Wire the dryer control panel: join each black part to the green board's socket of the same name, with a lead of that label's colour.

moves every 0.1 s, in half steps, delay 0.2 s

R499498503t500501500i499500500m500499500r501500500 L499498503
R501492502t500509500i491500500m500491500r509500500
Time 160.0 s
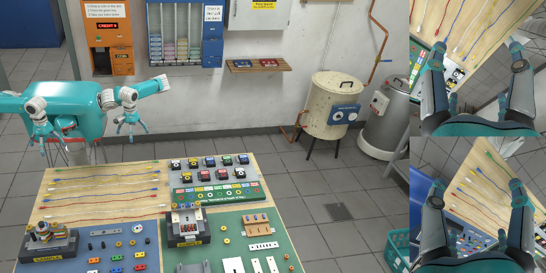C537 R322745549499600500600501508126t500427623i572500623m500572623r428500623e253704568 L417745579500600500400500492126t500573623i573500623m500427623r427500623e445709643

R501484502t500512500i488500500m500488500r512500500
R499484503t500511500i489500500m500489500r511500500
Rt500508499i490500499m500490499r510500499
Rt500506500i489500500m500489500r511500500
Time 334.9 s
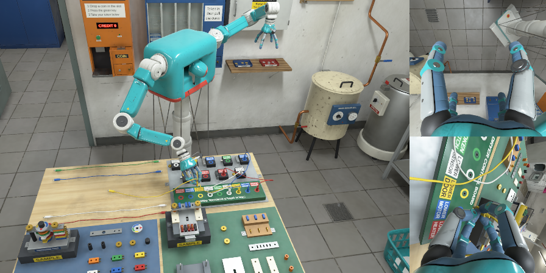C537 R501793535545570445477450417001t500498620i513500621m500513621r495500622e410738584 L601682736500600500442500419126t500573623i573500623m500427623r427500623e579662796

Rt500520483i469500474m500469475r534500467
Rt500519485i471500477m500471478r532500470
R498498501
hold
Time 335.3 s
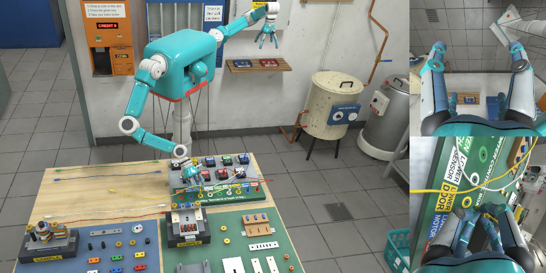C537 R502798534546569444477449417002t500497620i513500621m500513621r495500623e412739585 L600682736500600500442500419126t500573623i573500623m500427623r427500623e579662796

hold
R497498499
hold
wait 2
R501506506
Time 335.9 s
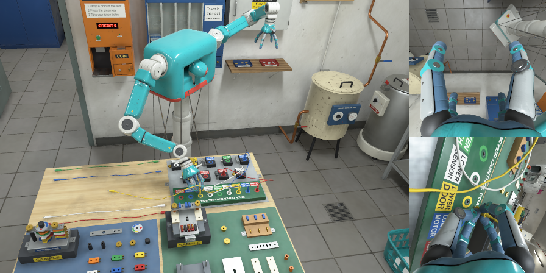C537 R502798534546569444477449417002t500497620i513500621m500513621r495500623e412739585 L600682736500600500442500419126t500573623i573500623m500427623r427500623e579662796

R504512511
R503514510
R502512503
R501510502
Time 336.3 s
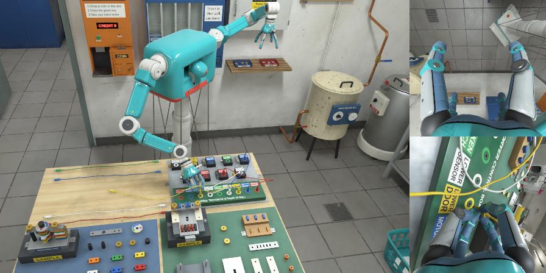C537 R502800535546569444477449417002t500497620i513500621m500513621r495500623e413741586 L600682736500600500442500419126t500573623i573500623m500427623r427500623e579662796

R500508500
R498508501
R498508501t500520483i469500474m500469475r534500467
R498508501t500523480i466500470m500466470r537500461
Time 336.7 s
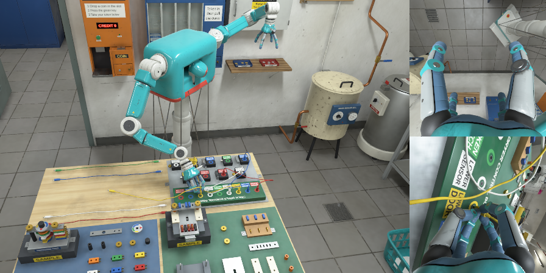C537 R503803535546569444477449417002t500497620i513500621m500513621r495500623e414742587 L600682736500600500442500419126t500573623i573500623m500427623r427500623e579662796

Rt500525476i463500464m500464465r539500455
Rt500526475i462500462m500462463r540500453
hold
hold
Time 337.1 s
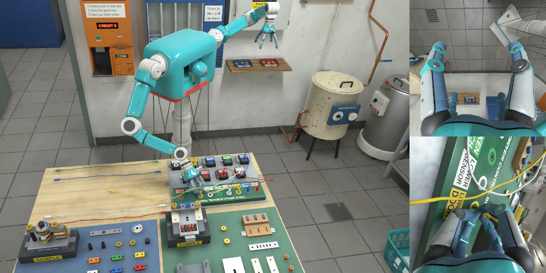C537 R503803535546569444477448417001t500498620i513500621m500513621r495500622e414742587 L600682736500600500442500419126t500573623i573500623m500427623r427500623e579662796

R498510501
R498518501
R499522503
R498526501
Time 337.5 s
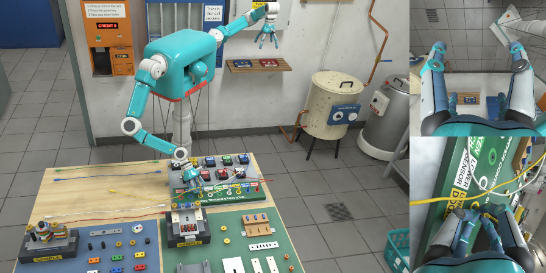C537 R503804535546569444477448418001t500498620i513500621m500513621r495500622e414743588 L600682736500600500442500419126t500573623i573500623m500427623r427500623e579662796

R498520501
hold
hold
R498512501
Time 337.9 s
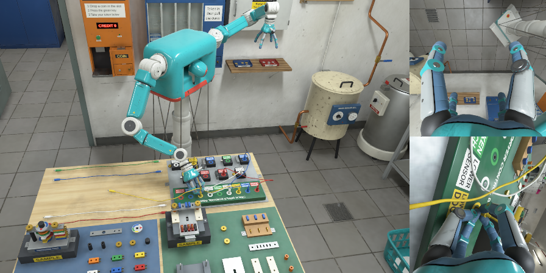C537 R503805535547568443477448418001t500498620i513500621m500513621r495500622e414743588 L600682736500600500442500419126t500573623i573500623m500427623r427500623e579662796

R498506501
R498500501
R498494501
hold
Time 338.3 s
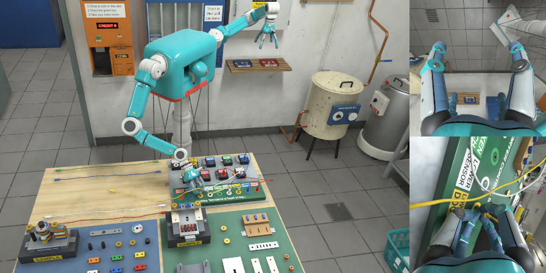C537 R503805535546569444477448417001t500498620i513500621m500513621r495500622e414743588 L600683736500600500442500419126t500573623i573500623m500427623r427500623e579662796

hold
hold
Rt500515489i477500484m500477484r526500480
R498496501t500501500i499500500m500499500r501500500
Rt500498500i501500500m500501500r499500500
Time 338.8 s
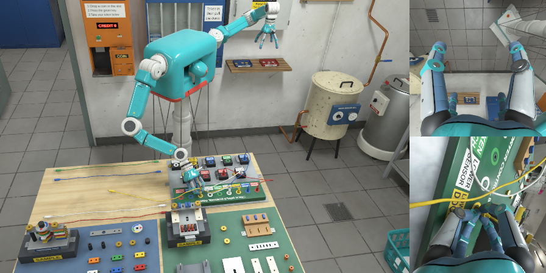C537 R503805535546570445477449417001t500498620i513500621m500513621r495500623e414743588 L600682736500600500442500419126t500573623i573500623m500427623r427500623e579662796

Rt500497500i503500500m500503500r498500499
R498494501t500497499i503500499m500503499r498500498
R499488503t500490501i508500500m500508500r490500499
R492470511t500487502i512500501m500512501r488500500
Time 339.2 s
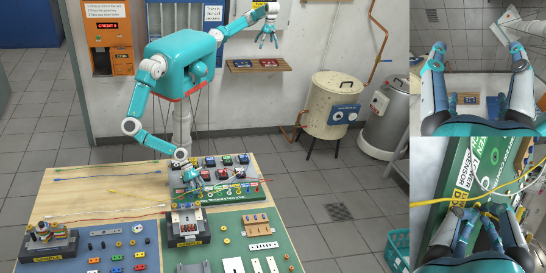C537 R502804535546569445477449417008t500494620i516500622m500516621r490500623e414743588 L600682736500600500442500419126t500573623i573500623m500427623r427500623e579662796

R481450520t500488502i510500501e465478490
R471422521t500492501i503500501m500504501e451462482
R462398519502498503500t500496501i497500501m500498501e445444476
R446392510507492517500i495500501m500495501e442406454
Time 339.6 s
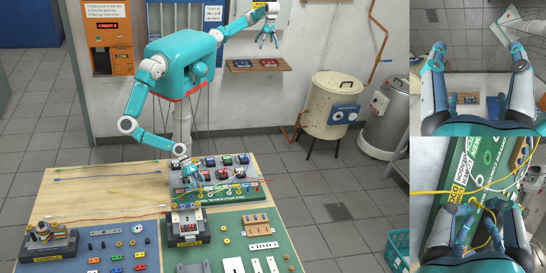C537 R499793539546569444477449417032t500481622i526500623m500526622r480500623e407738585 L600683736500600500442500419126t500573623i573500623m500427623r427500623e579663796

R427400500512484530500i496500500e445366439
R405422494518478540500t500499500
R390448492521476546500m500499500
R386464493520474548500
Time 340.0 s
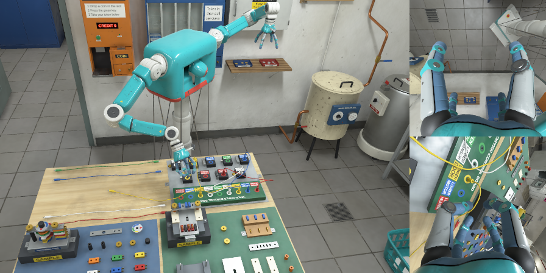C537 R483773540536582455496453412029t500479623i522500623m500522623r479500623e395711575 L600682736500600500442500419126t500573623i573500623m500427623r427500623e579662796

R388476492520474548500
R392484491520476548500
R398490493521476546500
R398494493521476546500
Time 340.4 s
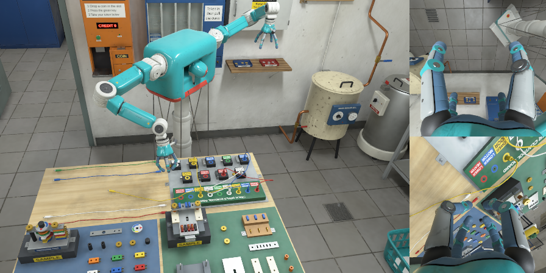C537 R458768538510596473528472408030t500478623i522500623m500522623r479500623e392682572 L600682736500600500442500419126t500573623i573500623m500427623r427500623e579662796

R399496495520474548500
R398498497520474548500
R398500497520474548500
R393504498520474548500
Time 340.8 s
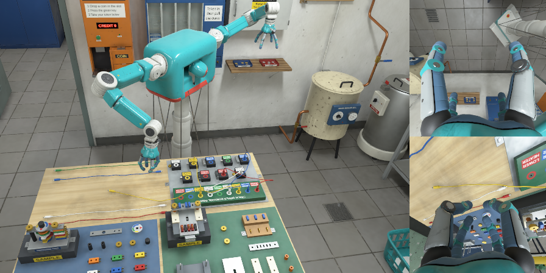C537 R434767538478597488550500414030t500478623i522500623m500522623r479500623e393674572 L600682736500600500442500419126t500573623i573500623m500427623r427500623e579662796

R390510500519474547500
R386520502519476547500
R386530502517478543500
R398550502510484531500
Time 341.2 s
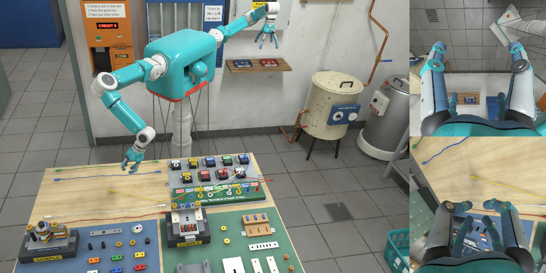C537 R409769537447584495560533427030t500478623i522500623m500522623r479500623e392678572 L600682736500600500442500419126t500573623i573500623m500427623r427500623e579662796

R416562501505492518500
R448560501
R478550501
R494528501
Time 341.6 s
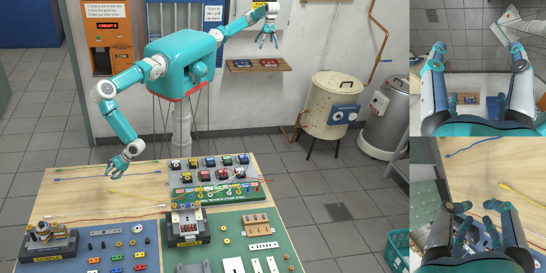C537 R391781538434575495559547434030t500478623i522500623m500522623r479500623e389688573 L600682736500600500442500419126t500573623i573500623m500427623r427500623e579662796

hold
hold
hold
R498516505500504500500
R497538511500512500500
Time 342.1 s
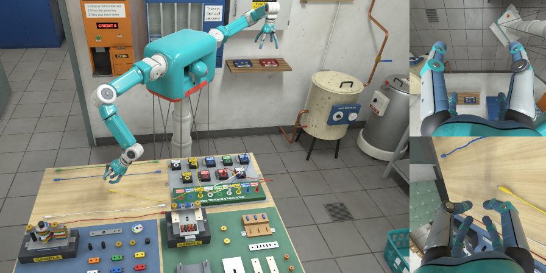C537 R390785538434575495559547434030t500478623i522500623m500522623r479500623e389691573 L600682736500600500442500419126t500573623i573500623m500427623r427500623e579662796

R498560513500520500500
R498572513500524500500
R498576513500518500500
R498570508500508500500
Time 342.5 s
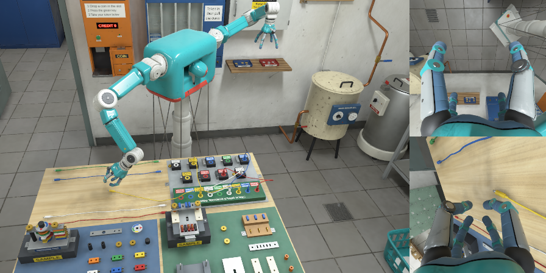C537 R390796540434575502551547428030t500478623i522500623m500522623r479500623e391704575 L600682736500600500442500419126t500573623i573500623m500427623r427500623e579662796

R498556505
R499538503
R500518500
R499506503499500498500
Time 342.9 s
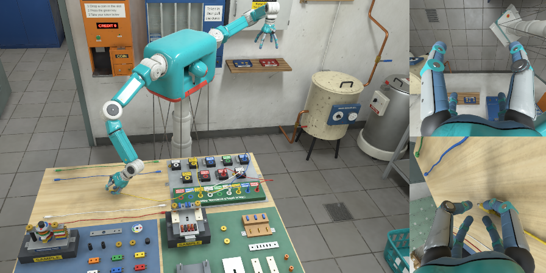C537 R389810542434575506547547425030t500478623i522500623m500521623r479500623e395716576 L600682736500600500442500419126t500573623i573500623m500427623r427500623e579662796

Ri503500501m500503501
Ri504500502m500504501
Rt500504500i499500502m500499501r504500500
Ri498500501m500498501r505500500
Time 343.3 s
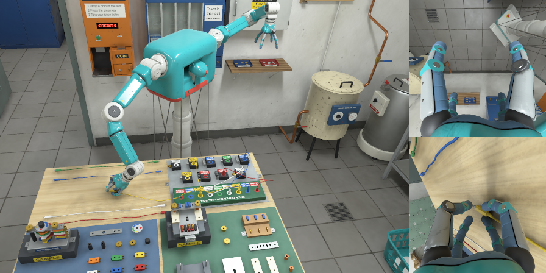C537 R389811542435575506547546425027t500478623i519500622m500519622r479500623e395716576 L600683736500600500442500419126t500573623i573500623m500427623r427500623e579662796

R498504501t500504500i497500501m500498501r505500500
Rt500505500i497500501m500497501r506500500
Ri502500501m500503501r505500500
Rt500505501r506500500
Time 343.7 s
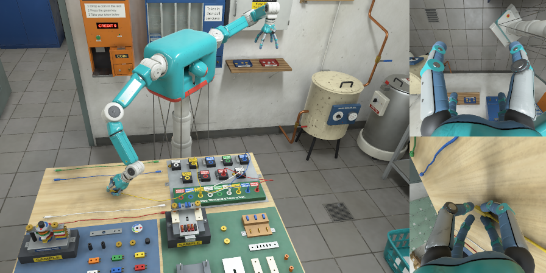C537 R390811542435576506547546425019t500483623i515500623m500516622r484500623e395716576 L601683736500600500442500419126t500573623i573500623m500427623r427500623e579662796

Rt500505500r506500499
Rt500505500m500503501r506500500
Rt500506500r506500500
Rt500505500r505500500
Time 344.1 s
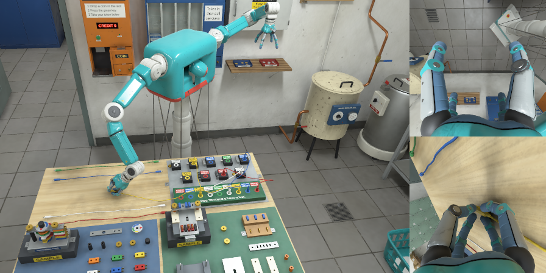C537 R390811542435576506547546425013t500489623i516500622m500516622r490500623e395716577 L601683736500600500442500419126t500573623i573500623m500427623r427500623e579662796

Rt500505500r506500500
Rt500507496i493500497m500494497r510500494
Rt500519486i475500484m500475485r528500478
Rt500529473i462500467m500462468r539500457
Rt500531470i460500461m500461462r541500450
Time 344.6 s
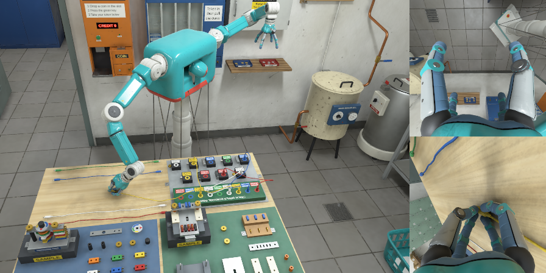C537 R390811542435575506547546425009t500493624i515500622m500515622r494500624e395716577 L601683736500600500442500419126t500573623i573500623m500427623r427500623e579662796

Rt500528472m500463463r540500451
Rt500527474r540500452
hold
hold
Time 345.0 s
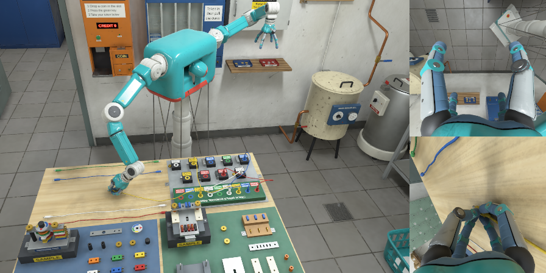C537 R389811542434575506546547425002t500497620i513500621m500513621r495500623e395716576 L601683736500600500442500419126t500573623i573500623m500427623r427500623e579662796

hold
R504476503i462500461
R511446503501500497500
R531418506502498487500t500525477i463500465m500464467r538500456
R556408514505492472500t500521483i469500474m500470476r534500467
